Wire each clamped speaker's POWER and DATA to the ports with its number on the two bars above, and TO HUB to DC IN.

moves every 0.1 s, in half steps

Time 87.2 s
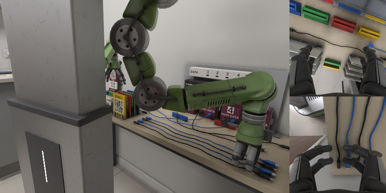C515 R586583371501600499568500574023t518481631i518519630m482519630r482480631e509528382 L451552550500600502589501454126t518574647i518426647m482426647r482574647e437519479

R500506498500502500500
R502514500
R502516500
R502516500
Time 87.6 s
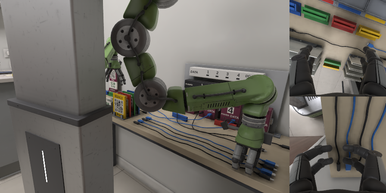C515 R586586371501600499568500573023t518481631i518519630m482519630r482480631e509529382 L451552550500600502589501454126t518574647i518426647m482426647r482574647e437519479

R500512498
R500508496
R505504492
R511502487
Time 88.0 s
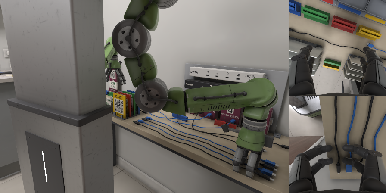C515 R587587370501600499568500573023t518481631i518519630m482519630r482480631e510529382 L451552550500600502589501454126t518574647i518426647m482426647r482574647e437519479

R515500485
R517500484
R515500485
R513500485
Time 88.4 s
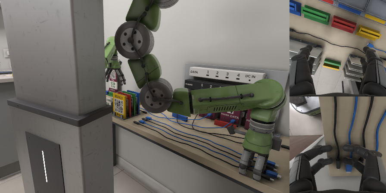C515 R591588367501600499568500573023t518481631i518519630m482519630r482480631e514529381 L451552550500600502589501454126t518574647i518426647m482426647r482574647e437519479

R509500489
R504502496
R500502498
hold
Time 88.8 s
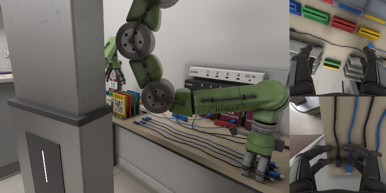C515 R592588366501600499568500573023t518481631i518519630m482519630r482480631e515530381 L451552550500600502589501454126t518574647i518426647m482426647r482574647e437519479

Rm500500501
hold
hold
hold
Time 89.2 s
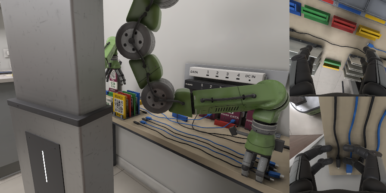C515 R591588366501600499568500573023t518480631i518519630m482519631r482480631e515530381 L451552550500600502589501454126t518574647i518426647m482426647r482574647e437519479

Rt500503500i500497500m500497500r500503500
Rt500505500i500495500m500495500r500505500
Rt500505500m500495500r500505500
Rt500504500i500495500m500495500r500505500
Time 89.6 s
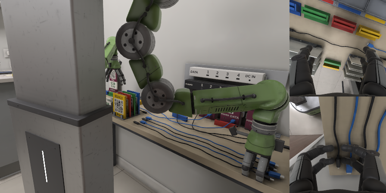C515 R591588366501600499568500573014t518485631i518515630m482515631r482485631e515530381 L451552550500600502589501454126t518574647i518426647m482426647r482574647e437519479

Rt500503500i500495500m500495500r500505500
Rt500503500i500495500m500495500r500505500
Rt500503500i500495500m500499500r500501500
Rt500504500i500495500m500500499
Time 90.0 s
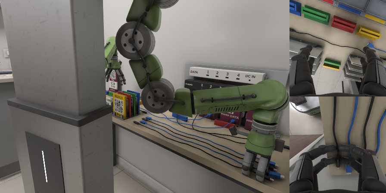C515 R592588366501600499568500573004t518489631i518509631m482513632r482487631e515530381 L451552550500600502589501454126t518574647i518426647m482426647r482574647e437519479

Rt500504500i500495500r500500499
Rt500504500i500495500
Rt500504500i500494500
Rt500505499i500494499
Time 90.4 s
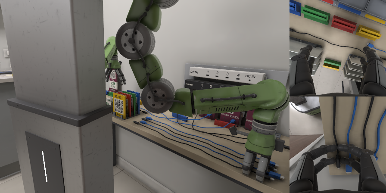C515 R592588366501600499568500573000t518492632i518507632m482513631r482487631e515530381 L451552550500600502589501454126t518574647i518426647m482426647r482574647e437519479

Rt500504497i500493496m500494497r500506497
Rt500512490i500481485m500481488r500519488
Rt500519484i500472475m500472479r500528479
Rt500520483i500470472m500471476r500530475
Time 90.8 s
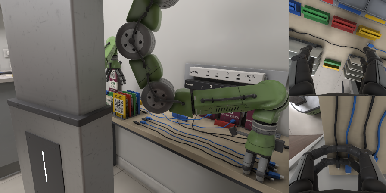C515 R592588366501600499568500573000t518495629i518504629m482510629r482489629e515530381 L451552550500600502589501454126t518574647i518426647m482426647r482574647e437519479

Ri500472475m500472477r500529476
Rr500529477
hold
hold
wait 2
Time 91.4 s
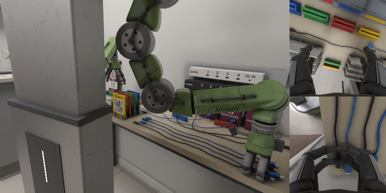C515 R591588366501600499568500573000t518495629i518504629m482510629r482489629e515530381 L451552550500600502589501454126t518574647i518426647m482426647r482574647e437519479

R500472502
R505446512500496500500
R517440539500484500500
R528448568500470500500
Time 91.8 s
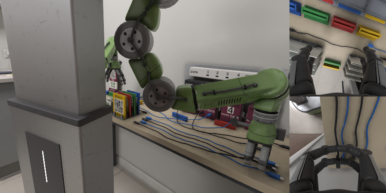C515 R593579370502600499564500577000t518495629i518504629m482510629r482489629e517528381 L451552550500600502589501454126t518574647i518426647m482426647r482574647e437519479

R524462586500458500500
R512476591502450500500
R500484588502448502500
R495488585502448502500
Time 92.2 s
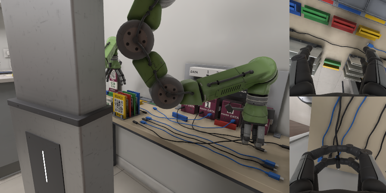C515 R596573389502600499534500594000t518495629i518504629m482510629r482489629e520526382 L451552550500600502589501454126t518574647i518426647m482426647r482574647e437519479

R493488583502448500500
R493490581502448500500
R493492581502448500500
R493492583502446500500
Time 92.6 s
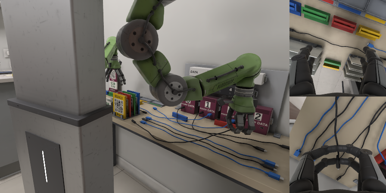C515 R595571408502600500496500600000t518495629i518504629m482510629r482489629e522525384 L451552550500600502589501454126t518574647i518426647m482426647r482574647e437519479

R491496583502446500500
R489500581502448500500
R485504580502448500500
R487504581502448500500
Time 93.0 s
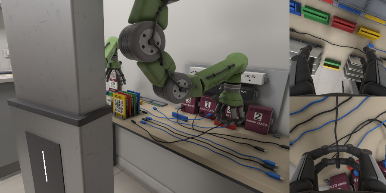C515 R593571426502600500457500590000t518495629i518504629m482510629r482489629e526524388 L451552550500600502589501454126t518574647i518426647m482426647r482574647e437519479

R491508585498450498500
R500514588495454494500
R515526577493470487500
R528534564490486483500
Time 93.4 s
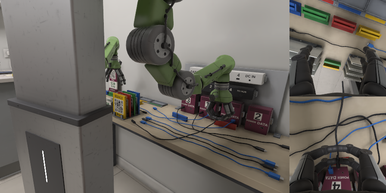C515 R593575444506600497431507572000t518495629i518504629m482510629r482489629e531523396 L451552550500600502589501454126t518574647i518426647m482426647r482574647e437519479

R528530544493496487500
R524522526497500492500
R513512511
hold
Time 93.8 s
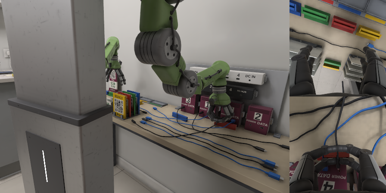C515 R598580452513599493430514570000t518495629i518504629m482510629r482489629e535523402 L451552550500600502589501454126t518574647i518426647m482426647r482574647e437519479

hold
hold
hold
R511504507
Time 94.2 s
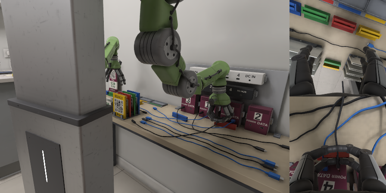C515 R598580451513599493430514570000t518495629i518504629m482510629r482489629e535524401 L451552550500600502589501454126t518574647i518426647m482426647r482574647e437519479

R518508517
R515506515
R507506507
R504504504
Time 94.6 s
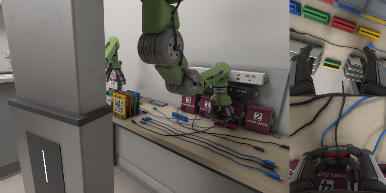C515 R601582455513599493430514570000t518495629i518504629m482510629r482489629e538523404 L451552550500600502589501454126t518574647i518426647m482426647r482574647e437519479

R504502504m500472478
R504502504
R506500503502500498500
R509500507504500498500
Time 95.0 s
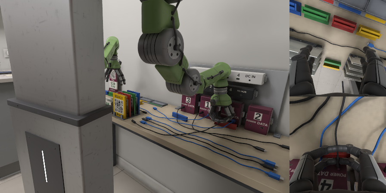C515 R601582455513599494430514571000t518495629i518504629m482510629r482489629e538523405 L451552550500600502589501454126t518574647i518426647m482426647r482574647e437519479

R511498509504498496500
R515496511
R515494511
R515494511504500498500m500471477
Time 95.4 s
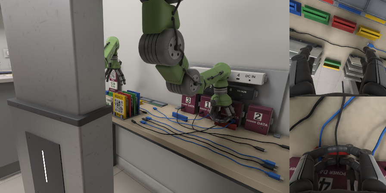C515 R603582457515599495430514570000t518495629i518504629m482510629r482490629e539523406 L451552550500600502589501454126t518574647i518426647m482426647r482574647e437519479

R513494511
hold
hold
hold
